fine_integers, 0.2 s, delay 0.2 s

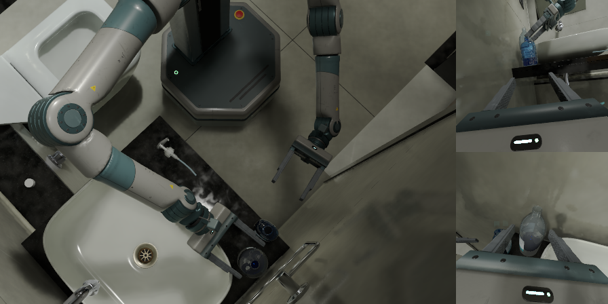R 673 -554 1013, 83 12 -55, 15 -99 0, 92. L 625 -312 828, 20 -96 21, -98 -21 0, 90. Camera 589 -563 2257, -12 13 -98, 70 71 1
67340,-55355,101257,-26971,-1984,-14570,9200,62515,-31167,82826,11898,-9651,14661,9000

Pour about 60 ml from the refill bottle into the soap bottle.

70062,-54984,99444,-26946,-1993,-14623,9200,62463,-31133,82862,11889,-9655,14657,9000
